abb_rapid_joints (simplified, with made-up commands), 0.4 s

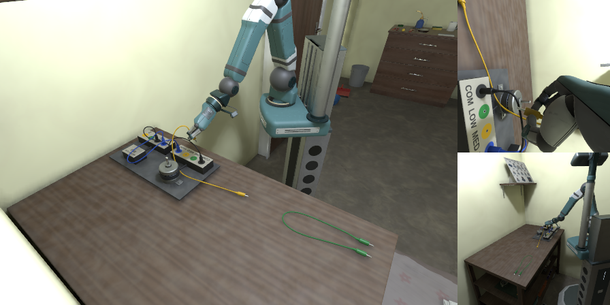R joints -38 9 140 -27 -48, 456 286 148, 64 -7 -76, 27 95 14, 1, tips 18 34 106, 19 56 108, 7 45 63. Torso joints 622. Base. Camera 327 1087 667, -2 -80 -60, -100 3 -2
MoveAbsJ [-37.5,9.2,139.5,-27.1,-47.9], v10, fine, tool0;
g_MoveTo 1.3;
Set_thumb [17.7,34.2,106.1];
Set_index [18.8,56.2,107.7];
Set_middle [6.7,44.8,63.1];
Set_torso [621.8];
Set_base [0.0,0.0,0.0];

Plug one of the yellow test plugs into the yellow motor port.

MoveAbsJ [-32.6,21.8,136.4,-37.3,-55.5], v200, fine, tool0;
g_MoveTo 0.0;
Set_thumb [18.8,43.2,102.0];
Set_index [20.5,46.7,102.5];
Set_middle [6.7,44.8,63.0];
Set_base [0.1,0.0,0.0];
